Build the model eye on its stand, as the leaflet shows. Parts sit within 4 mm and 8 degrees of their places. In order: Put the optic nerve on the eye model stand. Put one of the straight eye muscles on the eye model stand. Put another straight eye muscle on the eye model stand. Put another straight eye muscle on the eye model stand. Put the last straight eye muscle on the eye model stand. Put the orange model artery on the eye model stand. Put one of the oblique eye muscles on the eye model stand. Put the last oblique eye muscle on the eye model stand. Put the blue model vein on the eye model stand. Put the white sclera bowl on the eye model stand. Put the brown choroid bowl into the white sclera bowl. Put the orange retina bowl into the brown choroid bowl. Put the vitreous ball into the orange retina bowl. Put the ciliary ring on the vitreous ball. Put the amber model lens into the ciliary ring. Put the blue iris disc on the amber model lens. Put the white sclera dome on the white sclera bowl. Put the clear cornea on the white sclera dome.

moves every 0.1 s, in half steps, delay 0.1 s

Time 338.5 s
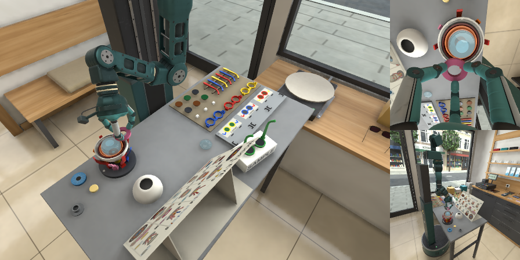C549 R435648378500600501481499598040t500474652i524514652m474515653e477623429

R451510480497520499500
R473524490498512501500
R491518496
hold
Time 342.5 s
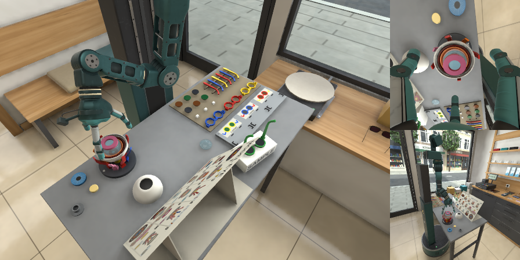C549 R428649375500600500491500600148t500416653i572542653m428542653e473622427

hold
R488504484487504489500t500506500i498499500m503498500
R477510465471508478500t500513500i493496500m508496500
R472512444456514472500t500512500i490494500m511494500
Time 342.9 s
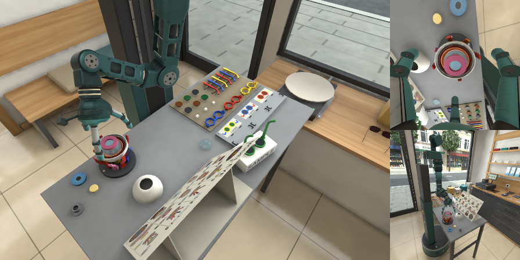C549 R426650372505600493493507600146t500420653i571541653m430541653e471622426

R469516430452524473500t500509500i490494500m510494500
R448528424476536470500t500505500i490494500m510494500
R432544424507542473500t500504500i490494500m510494500
R446566432529544495500t500504500i490494500m510494500
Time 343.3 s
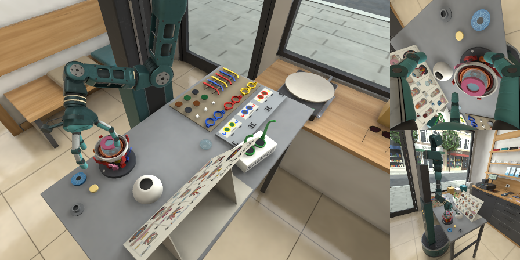C549 R416656355523593470522525594115t500433653i556533653m445532653e462619422

R475586445539544519500t500506500i490494500m510494500
R499594463540534530500t500508500i490494500m510494500
R512592477536524525500t500509500i490494500m510494500
R514578487524514518500t500509500i490494498m510494496
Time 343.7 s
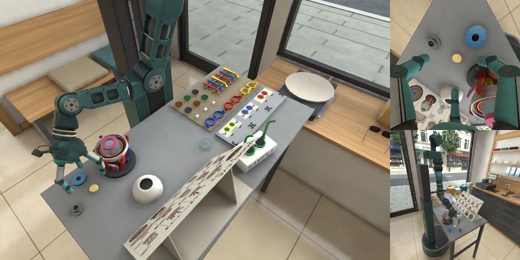C549 R413675347505600494544504590090t500441653i544525653m457525653e464618414

R509560495514506513500t500508500i490494493m510494492
R501534497506502506500t500508500i490494488m510494487
Rt500510498i489494486m511494488
Rt500512493i491495491m504497493
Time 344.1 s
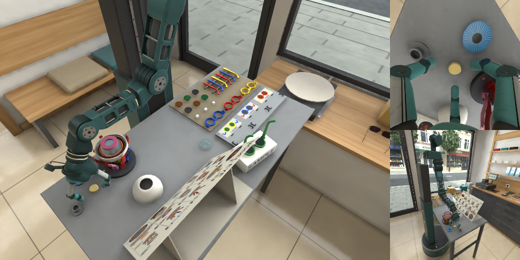C549 R413684346500600500546500589060t500453652i530517641m471517640e465617411

Rt500512489i497498496m503498497
Rt500512487i498499499m502499499
Rt500510493i498499499m499500500
Rt500501501i495497498m503498498
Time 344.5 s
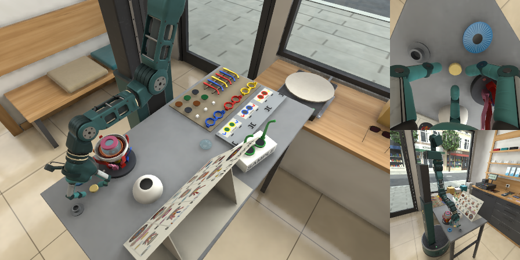C549 R414684346500600500546500589045t500467640i526515637m474515637e465618412

R500502500t500494504i499500500m501499499
R501508502t500499498m502499500
R501514502t500504495
R500518500t500506495
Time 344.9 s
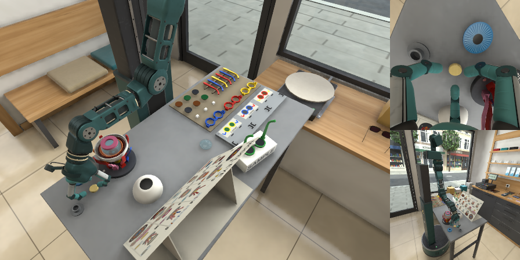C549 R414685347500600500546500589043t500468639i524514636m475514637e465618412

R499518498t500501498i498499499m502499499
R500516500t500502499i501500500m500500499
R500514500m499500500
R500510500
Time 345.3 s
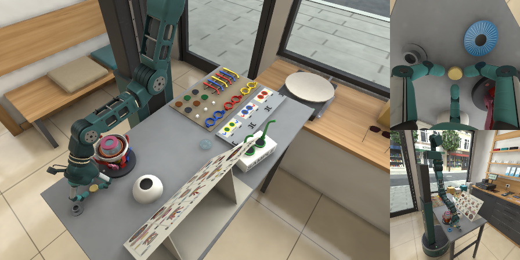C549 R414689346500600500546500589040t500471636i524514636m476514636e464617411

R500506500
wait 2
Rt500501500i499499500m501500500
Rt500505500i496498500m504498500
hold
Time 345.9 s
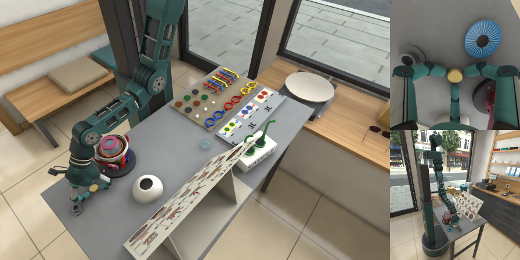C549 R413690346500600500546500589038t500473636i524514636m476514636e464617411

Rt500504500i496498500m504498500
Rt500503500i496498500m504498500
Ri496498500m504498500
Rt500503500i496498500m504498500
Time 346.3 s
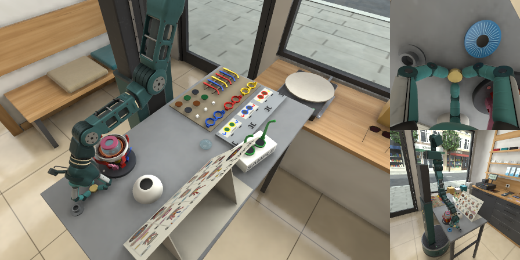C549 R414690346500600500546500589027t500478636i519511636m481511636e464617411

Rt500503500i496498500m504498500
Rt500504500i500500499m500500499
Rt500500499i497498498m503498498
Rt500501498i495497497m505497497
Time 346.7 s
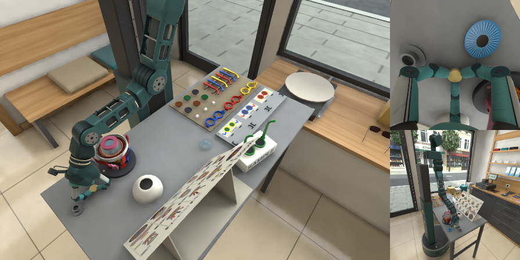C549 R414689346500600500546500589024t500480637i518510636m482510636e464617411

hold
Rt500502499i495497497m505497497
hold
hold
R500494500
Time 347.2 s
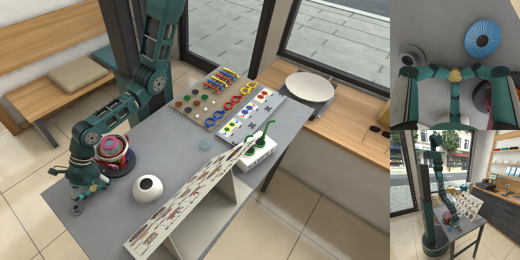C549 R414689346500600500546500589024t500480636i518510636m483510636e464617411

R500486500
R500476500
R500468500
R500462500
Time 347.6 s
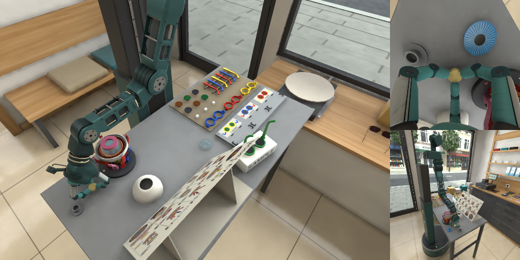C549 R414685346500600500546500589024t500480636i518510636m483510636e465618412

R500462500
R500476500
hold
hold
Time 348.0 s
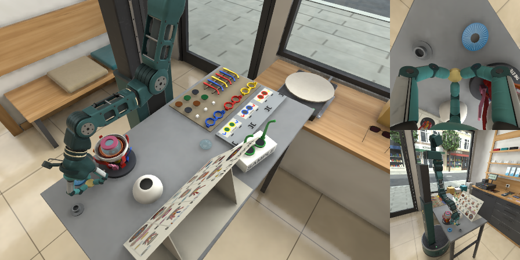C549 R414680346500600500546500589024t500480636i518510636m483510636e465618412

R500488500
R501474502
R499456505500496500500
R497442511500490500500
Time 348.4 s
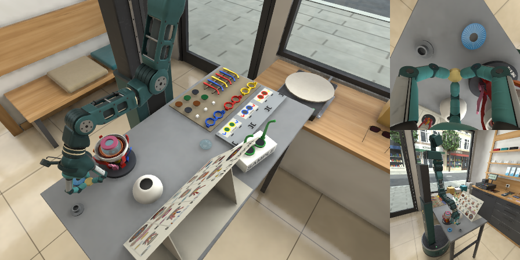C549 R413674347500600500545500589024t500480636i518510636m483510636e465618412

R497426523497480499500
R501420537497472499500
R512428553500466500500
R527440565500462500500
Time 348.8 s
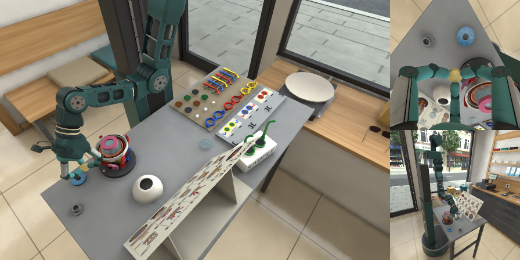C549 R414659354499600498528502596024t500480636i518510636m483510636e465619416

R540458572502460499500
R548472574504462500500
R549486569504468500500
R545496557503472498500
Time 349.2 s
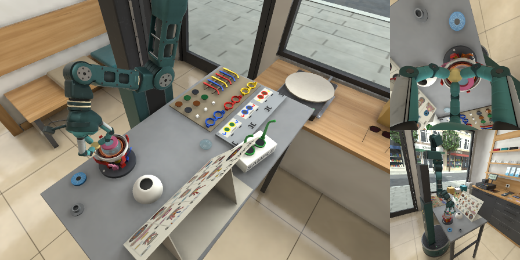C549 R425652371499600499499501600024t500480636i518510636m483510636e471622424

R531512537503480498500i495496497
R517524520502490499500
R507520508m505496497
hold
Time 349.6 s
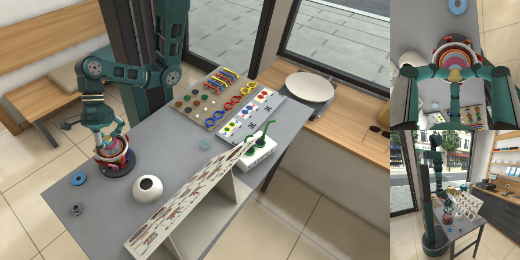C549 R428655375500600500491500600024t500480636i518510636m483510636e476623428

R500500500
hold
R500500500m505496497
R500504500i495496497m505496497
R500506500i495496497m505496497
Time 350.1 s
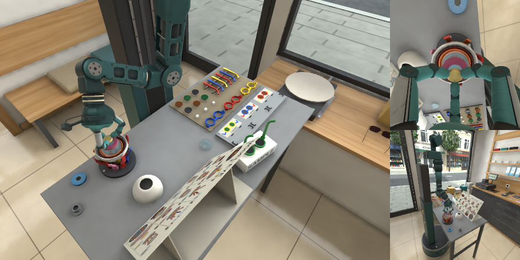C549 R428655375500600500492500600024t500480636i518510636m483510636e476623428

R500510500i495496497m505496497
R500512500i495496497m505496497
R500512500i495496497m505496497
R500510500i495496497m505496497
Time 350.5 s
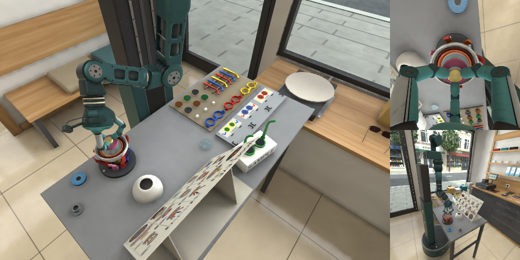C549 R428657375500600500491500600024t500480636i518510636m483510636e477623429

R500508500i495496497m505496497
R500506500i495496497m505496497
R500504500i495496497m505496497
Ri495496497m505496497
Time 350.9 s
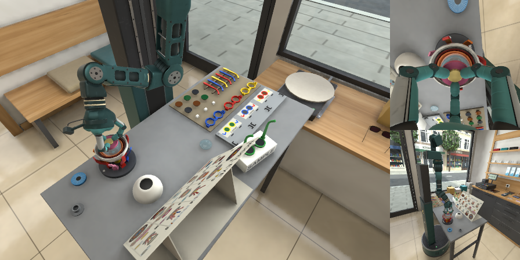C549 R428659375500600500492500600024t500480636i517510636m483510636e477623429

Ri495496497m505496497
hold
Rt500501499i496497498m504497498
Ri499499499m501499499
R500498500t500499500i501500500m499500500
Rt500499500i501501500m499501500
R500498500t500498500i502501500m498501500
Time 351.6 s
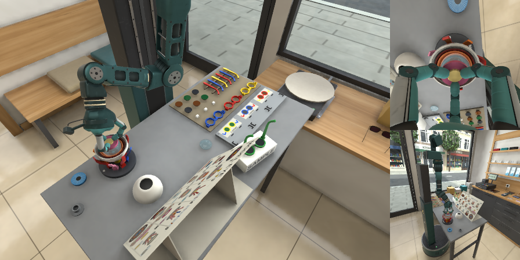C549 R428659375500600500492500600025t500479636i518510636m482510636e477623429

R500496500t500494500i506503500m494503500
R500494500
R500494500
R500492500
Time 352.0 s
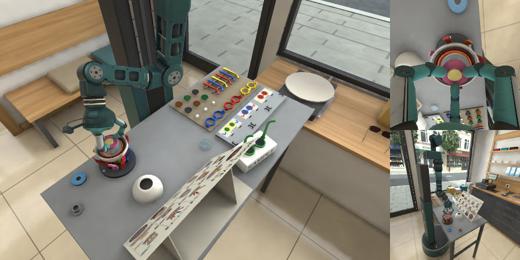C549 R428658375500600500491500600037t500473636i523513636m477513636e477623429

R500486500
R500482500
R500482500
R500484500
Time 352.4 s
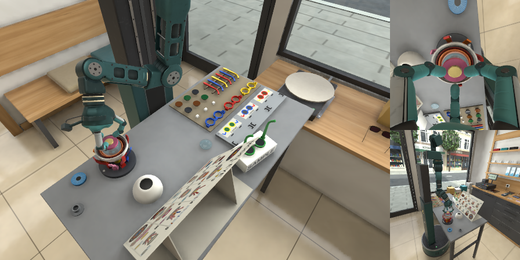C549 R428654375500600500492500600038t500473636i524514636m477513636e476623428

R500490500
R500496500
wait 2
Rt500500501
Rt500493507i506503506m494504506
Rt500480514i521512515m479512515
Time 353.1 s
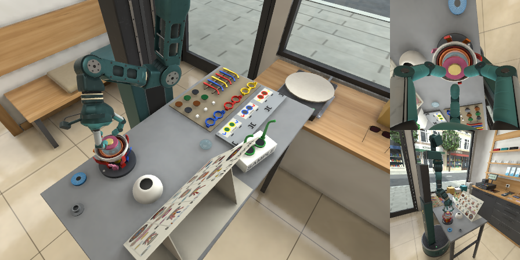C549 R428653375500600500492500600041t500471638i525514638m475514638e475622428

Rt500459516i533519516m467519516
Rt500456509i538522509m462522509
Rt500469502
Rt500482498i517510498m483510498
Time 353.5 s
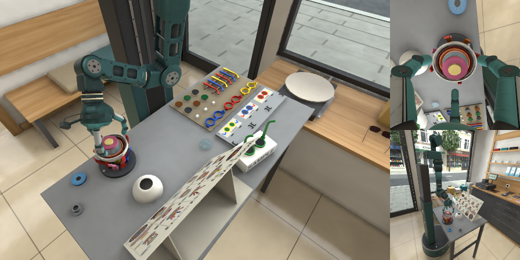C549 R428653375500600500492500600126t500427654i561535654m439535654e475622428

hold
hold
Rt500503500i499499500m501499500
Rt500515500i493496500m507496500
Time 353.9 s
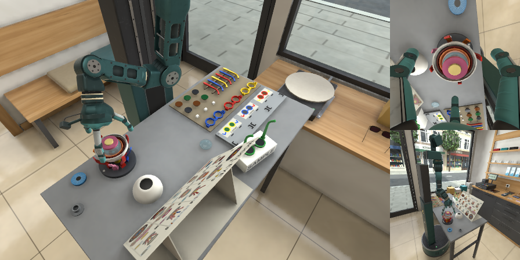C549 R428653375500600500492500600147t500418653i571541653m429541652e475622428

Ri489494500m511494500
Rt500510500i490494500m510494500
Rt500505500i490494500m510494500
Rt500503500i490494500m510494500
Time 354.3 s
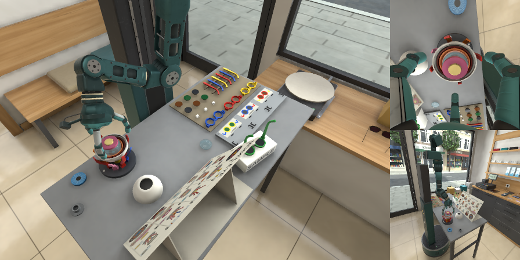C549 R428653375500600500492500600117t500433653i558533653m443533653e475622428

Rt500504500i490494500m510494500
Rt500506500i490494500m510494500
Rt500508500i490494500m510494500
Rt500508500i490494500m510494500
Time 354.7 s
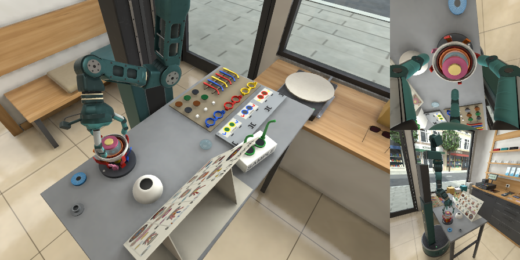C549 R428653375500600500492500600096t500439653i547527653m453527653e475622428

Rt500508500i490494500m510494500
Rt500508500i490494500m510494500
Rt500508500i496497500m504497500
Rt500510500i496497500m504498500
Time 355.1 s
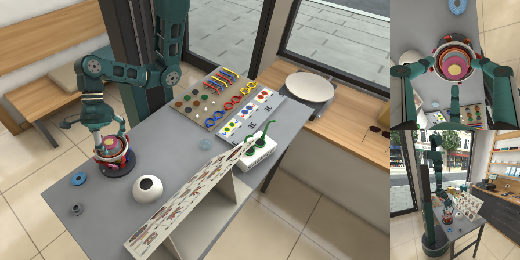C549 R428653375500600500492500600072t500449653i536521653m464521653e475622428

Rt500512500
Rt500502499i496498499m504498499
Rt500504499i492495498m509495498
Rt500501500i499500500m501500500
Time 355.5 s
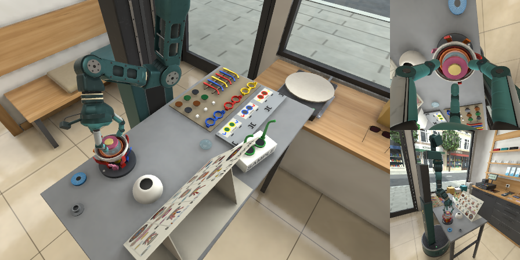C549 R428653375500600500492500600057t500458652i530517652m470517651e475622428

Rt500506500i497498500m502499500
Rt500503500i504502501m496502501
hold
hold
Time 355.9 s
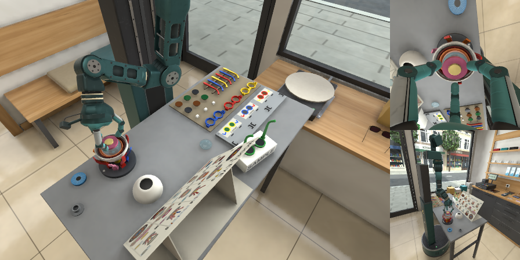C549 R428653375500600500492500600059t500462652i533519652m468519652e475622428

R508482509495508512500
R512464516489518525500
R492452510483532531500
R462454494480542530500
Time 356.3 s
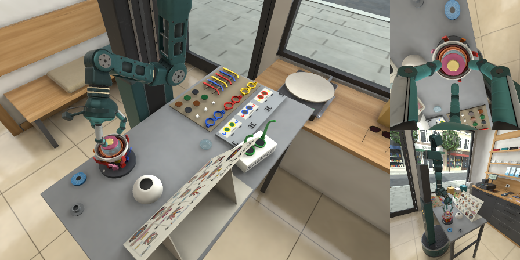C549 R426645376482598493508509599060t500462652i533519652m467519652e482623433

R429484465486540515500
R405520440493530500500
R399548429498522489500
R406566430503518485500
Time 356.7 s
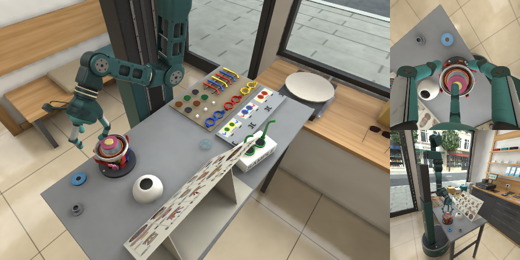C549 R410649366480598492528513595060t500462652i533519652m467519652e473622425

R418578435503516485500
R433584442503514485500
R460588463506508483500
R485590486508504482500
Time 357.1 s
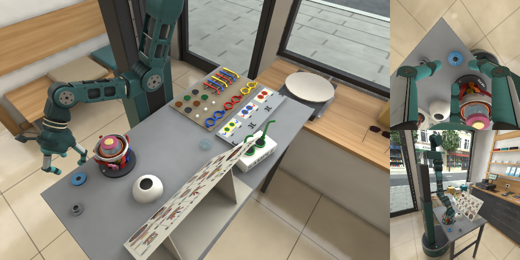C549 R396669354494600498539504592060t500462652i533519652m467519652e458616413

R502578503505500485500
R509558511502498492500
R510532508500500496500
R506510503499500498500
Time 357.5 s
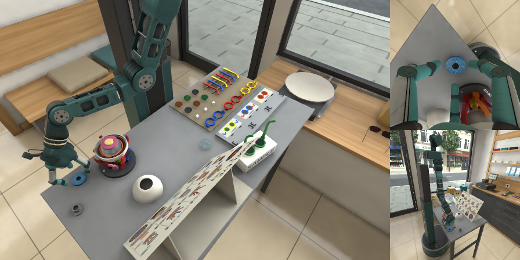C549 R397679356500600500539500592060t500462652i533519652m467519652e456615412

hold
R500500500
hold
R500506500
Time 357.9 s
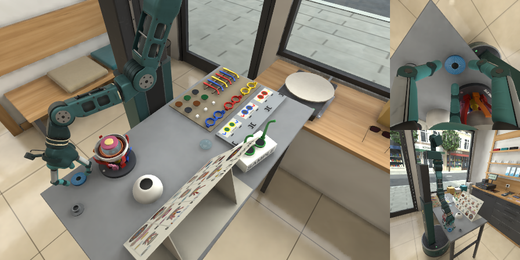C549 R397679356500600500539500592060t500462652i533519652m467519652e456615412

R501514502
R501518502
R500518500
R499516498
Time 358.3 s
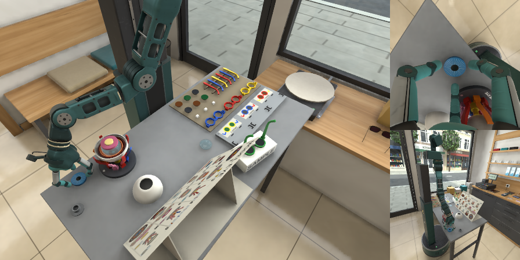C549 R397683356500600500539500592060t500462652i533519652m467519652e455615412

R500514500
R500510500
R500506500
hold
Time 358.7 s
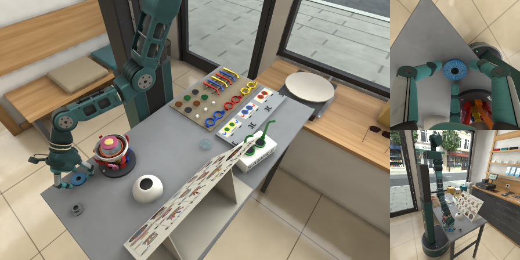C549 R397685356500600500539500592060t500462652i533519652m467519652e455614412

hold
hold
Rt500505500i496497500m504498500
hold
Rt500505500i496497500m504498500
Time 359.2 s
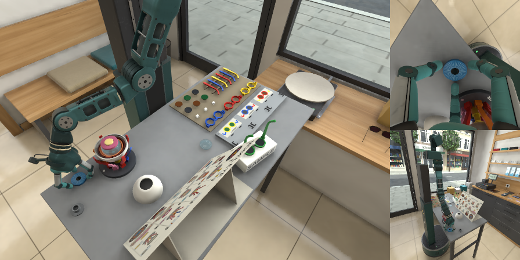C549 R397685356500600500539500592054t500465652i530518652m469518652e455614412

Rt500505500i496497500m504498500
Rt500505500i496498500m504498500
Rt500505500i496498500m504498500
Rt500505500i496498500m504498500
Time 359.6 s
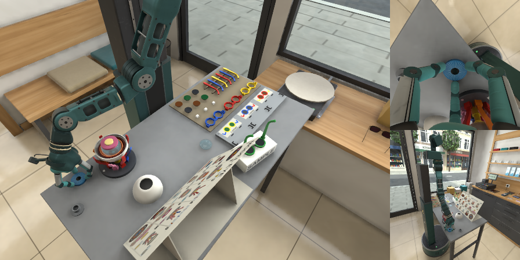C549 R397685356500600500539500592042t500472652i526515653m474515652e455614412

Rt500505500i496497500m504498500
Rt500505500i495497500m504497500
Rt500505500i495497500m505497500
Rt500502500i498499500m501500500
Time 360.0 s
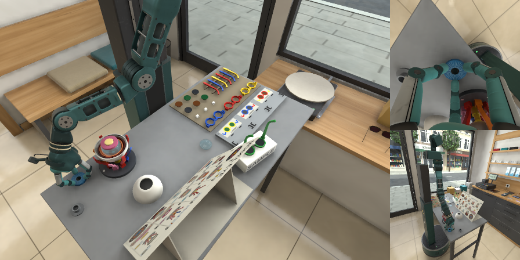C549 R397685356500600500539500592035t500476653i523513653m476514653e455614412

Rt500503499i495497498m505497498
Rt500506497i491495496m509495496
Rt500509496i488493494m512493494
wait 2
R500496500
R500488500
R500476500
R500468500
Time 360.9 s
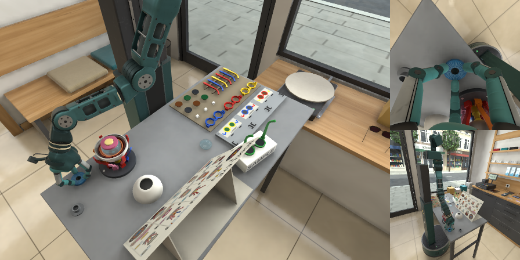C549 R397682356500600500539500592035t500476653i523513653m476514653e455615412

R501462502
R501462502
R500476500
hold
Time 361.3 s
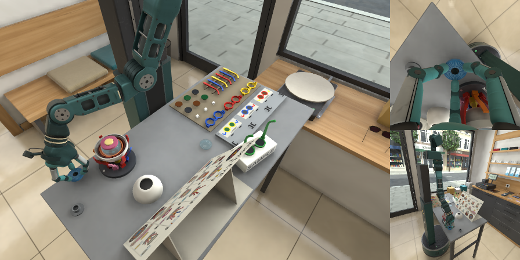C549 R397675356500600500539500592035t500476653i523513653m476514653e456615412

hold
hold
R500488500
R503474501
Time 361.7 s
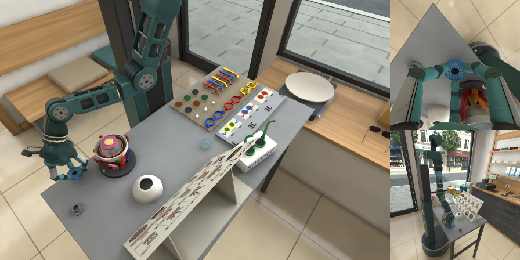C549 R397674356500600500539500592035t500476653i523513653m476514653e456615412

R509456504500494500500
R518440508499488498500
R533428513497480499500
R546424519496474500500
